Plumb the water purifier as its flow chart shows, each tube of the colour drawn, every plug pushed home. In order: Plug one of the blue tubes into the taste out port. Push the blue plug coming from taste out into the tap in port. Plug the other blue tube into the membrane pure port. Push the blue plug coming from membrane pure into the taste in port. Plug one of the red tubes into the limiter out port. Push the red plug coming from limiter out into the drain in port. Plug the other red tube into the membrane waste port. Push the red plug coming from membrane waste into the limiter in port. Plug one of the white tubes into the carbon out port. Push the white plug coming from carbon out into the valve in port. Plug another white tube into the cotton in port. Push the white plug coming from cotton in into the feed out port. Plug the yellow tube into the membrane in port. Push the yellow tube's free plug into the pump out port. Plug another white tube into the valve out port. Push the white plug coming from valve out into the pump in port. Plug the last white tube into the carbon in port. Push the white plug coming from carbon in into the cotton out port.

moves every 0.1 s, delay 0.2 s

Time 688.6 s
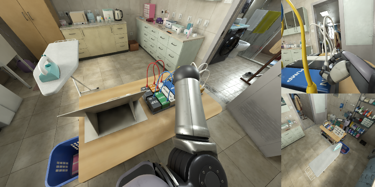C548 R582633371492545589593470523001t522530590i516550593m505538553r492537547e542553320 E472548

Rt500497499i499503499
R499499500t497493502i499505499m500499504r500499504
Rt495495502m500500505r500497505
Rt495497501i500502500m500500505r500498505
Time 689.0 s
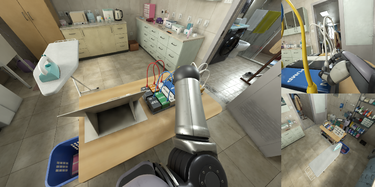C548 R581633371492544589593470523006t521527589i515554592m505538553r492537547e542553320 E472548

Rt496499500m500500505r500499504
Rt497498500i500501500m500500504r500500504
R500497495m500500503
R502494490m500500502
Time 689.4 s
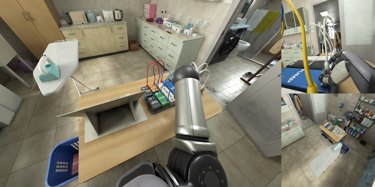C548 R581633371492544589593470523012t516522590i514557592m505537560r492534553e542553320 E472548

R504490482
R505487475
R506485471
R506484470
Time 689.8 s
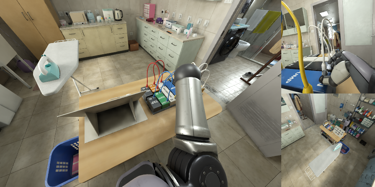C548 R582631367492544589593470523014t514521591i514558592m505537562r492534555e542552319 E472548

R505487475
R504490482e499495498
R502494490
hold
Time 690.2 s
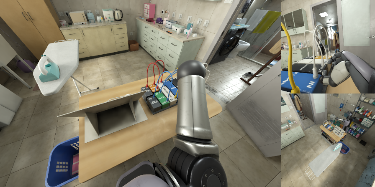C548 R585626358492544589593470523014t514521591i514558592m505537562r492534555e543547318 E472548

R500499498
hold
hold
hold
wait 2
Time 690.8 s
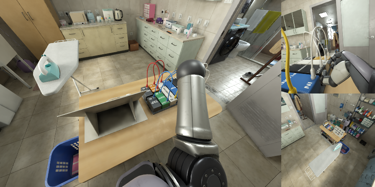C548 R585625357492544589593470523014t514521591i514558592m505537562r492534555e543547317 E472548

R500500500
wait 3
R499499499
B497506498
B491516496
B484528492
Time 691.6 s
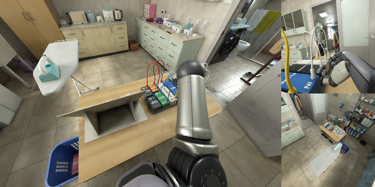C548 R585626357492544589593470523014t514521591i514558592m505537562r492534555e543547317 E472548

B477539489
B473548487
B469554485
B468557484
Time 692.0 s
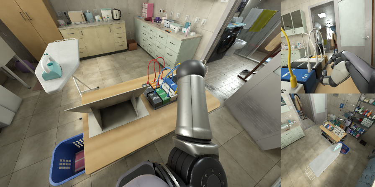C548 R585626356492544589593470523014t514521591i514558592m505537562r492534555e543547319 E472548

B467558484
B468556485
B471551485
B475544487
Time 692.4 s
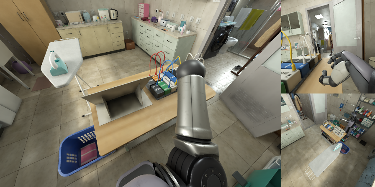C548 R585625357492544589593470523014t514521591i514558592m505537562r492534555e544547321 E472548

B480535490
B486524493
B493512496
hold
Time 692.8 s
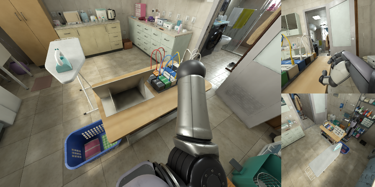C548 R586625357492544589593470523014t514521591i514558592m505537562r492534555e544547320 E472548

hold
hold
hold
hold
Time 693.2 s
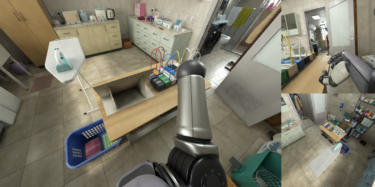C548 R585626356492544589593471523014t514521591i514558592m505537562r492534555e543547317 E472548

hold
hold
hold
R497500500
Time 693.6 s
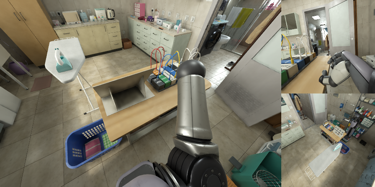C548 R585625357492544589593470523014t514521591i514558592m505537562r492534555e543547318 E472548

R492501502501501501500
R484503504501501503500
R476505507502502504500e502498499
R467507509502502506500e503497498
R459507511502504508500e505496497
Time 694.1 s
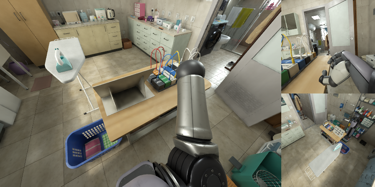C548 R583626357492543590593471522014t514521591i514558592m505537562r492534555e542547318 E472548

R450506512502504509500e501495498
R441504513501504511500e501494498
R432501512500504512500e500494498
R425496511498504514500e502492496
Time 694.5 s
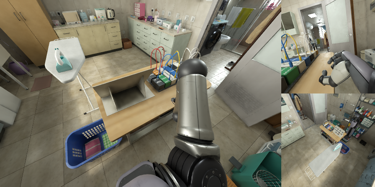C548 R570628361492541591596479518014t514521591i514558592m505537562r492534555e543545317 E472548

R419489508497503516500e502490495
R414482504495501517500e502489494
R410474500493500518500e503488493
R408467495491497518500e503488493
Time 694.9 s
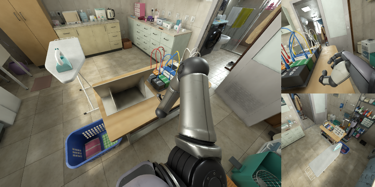C548 R546628365490540591599494513014t514521591i514558592m505537562r492534555e543543316 E472548

R408459489490495518500e504487492
R411452483489492518500e505487491
R416446476489490517500e506487491
R422441470489487516500e507487490
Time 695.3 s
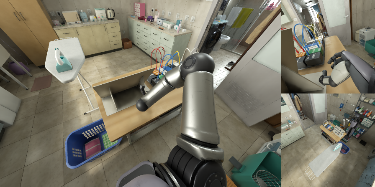C548 R515618364480546587598516514014t514521591i514558592m505537562r492534555e544539313 E472548

R429438465490485515500e507487490
R437438462491483514500e507488490
R446440460492483512500e508489491
R456444459493483511500e507491492
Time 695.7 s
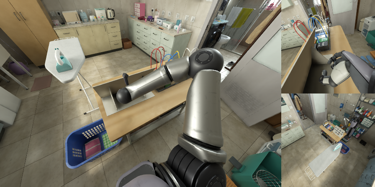C548 R487600355460551576590537522014t514521591i514558592m505537562r492534555e546534310 E472548

R464449460495484509500e507492492
R472455464496485507500e507494493
R479463469497488506500e505495494
R486472476498490504500e505497496
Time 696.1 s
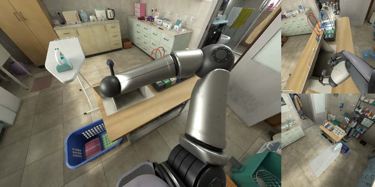C548 R470580341440550562579551535014t514521591i514558592m505537562r492534555e548531307 E472548

R491482483499493503500
R495490490
hold
hold
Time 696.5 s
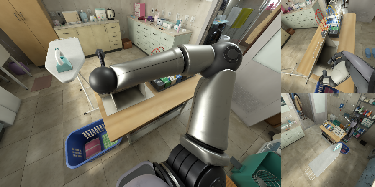C548 R464569331430548552571556543014t514521591i514558592m505537562r492534555e550529306 E472548

hold
hold
B502505505
B505512512
B508521521
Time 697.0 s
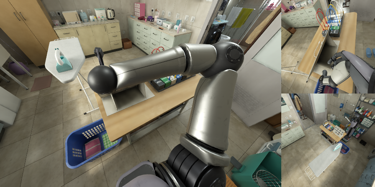C548 R464568330429548551570557544014t514521591i514558592m505537562r492534555e550529305 E472548

B510529530
B513538538
B515545545
B517552552
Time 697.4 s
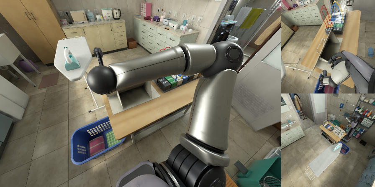C548 R463568330429548551570557544014t514521591i514558592m505537562r492534555e549529305 E472548

B518557558
B520562563
B521566566
B522569569
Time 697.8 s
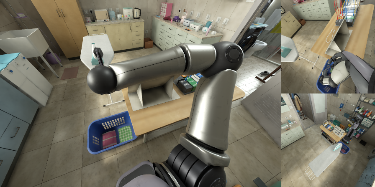C548 R463568330429548551570557544014t514521591i514558592m505537562r492534555e549529305 E472548

B522571571
B522572572
B522571572
B522569570
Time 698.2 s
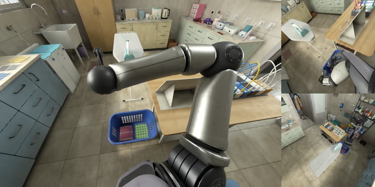C548 R463568330429548551570557544014t514521591i514558592m505537562r492534555e550529305 E472548

B521567567
B520563563
B518558559
B517552553
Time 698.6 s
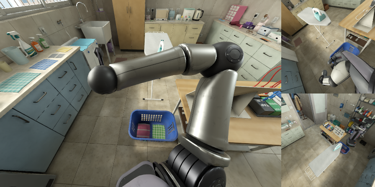C548 R464568330429548551570557544014t514521591i514558592m505537562r492534555e550529305 E472548

B515546546
R501499499 B513539539
B511531531
B508522523
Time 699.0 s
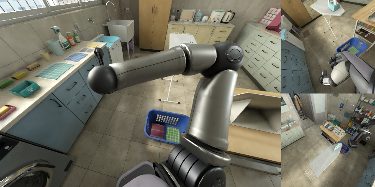C548 R464568330429548551570557544014t514521591i514558592m505537562r492534555e550529305 E472548

B505513514
B503506506
B505503497
B511506490
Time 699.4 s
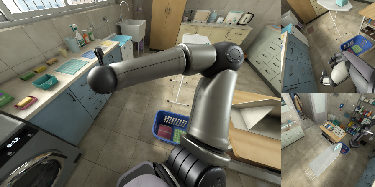C548 R464568330429548551570556544014t514521591i514558592m505537562r492534555e551529305 E472548

B520511484
B528516478
B536520472
B542523466
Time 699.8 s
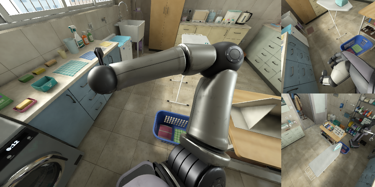C548 R463568330429547551570557544014t514521591i514558592m505537562r492534555e548529306 E472548

B548526462
B554529457
B559531454
B562533451
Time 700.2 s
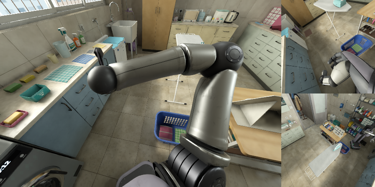C548 R463568330429548551570557544014t514521591i514558592m505537562r492534555e549529306 E472548

B564534449
B565535448
B566534448
B565534449
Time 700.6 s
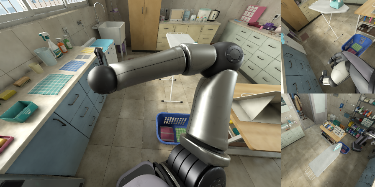C548 R463568330429548551570557544014t514521591i514558592m505537562r492534555e550529306 E472548

B563533450
B560532453
B556530456
B551528460
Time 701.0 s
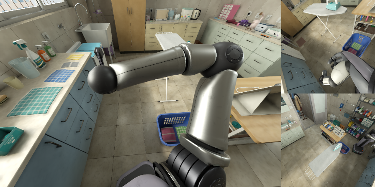C548 R464568330429548551570557544014t514521591i514558592m505537562r492534555e550529305 E472548

B545524464
B538521469
B531517475
B523514481
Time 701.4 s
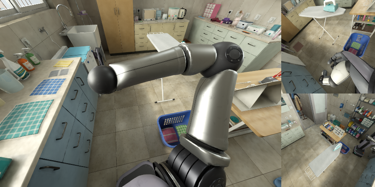C548 R464568330429548551570557544014t514521591i514558592m505537562r492534555e550529305 E472548

B516509487
hold
B505501498
B508500498
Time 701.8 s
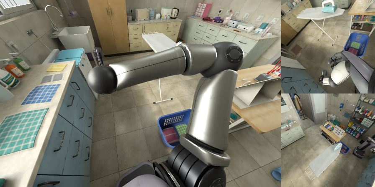C548 R464568330429548551570557544014t514521591i514558592m505537562r492534555e550529305 E472548

B517500496
B525500494
B534500492
B541501490
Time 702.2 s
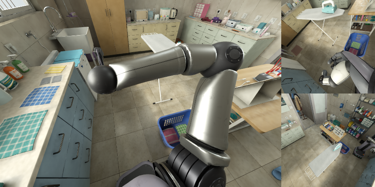C548 R463568330429548552570557544014t514521591i514558592m505537562r492534555e549529306 E472548

B548501488
B553500487
B559500486
B564500484
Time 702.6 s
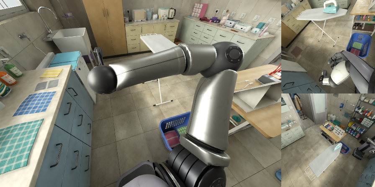C548 R463568330429548551570557544014t514521591i514558592m505537562r492534555e549529306 E472548

B568500483
B571500482
B574500482
B576500482
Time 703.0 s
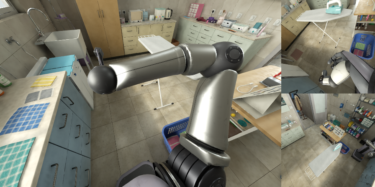C548 R463568330429548551570557544014t514521591i514558592m505537562r492534555e550529306 E472548

B576500482
B576500481
B575500481
B573500482
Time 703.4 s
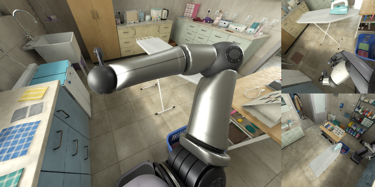C548 R463568330429548551570557544014t514521591i514558592m505537562r492534555e550529305 E472548

B570500483
B566500484
B562500484
B557500486
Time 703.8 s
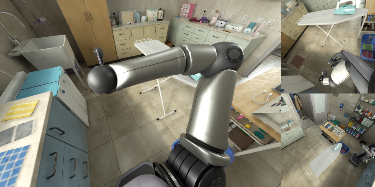C548 R464568330429548551570557544014t514521591i514558592m505537562r492534555e550529305 E472548

B552501487
B545501489
B538500491
B530500493
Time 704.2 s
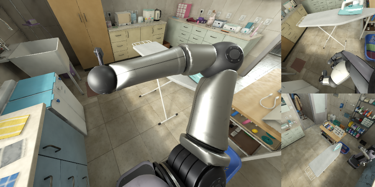C548 R464568330429548551570557544014t514521591i514558592m505537562r492534555e550529305 E472548

B522500494
B514500496
B507500498
B505500500
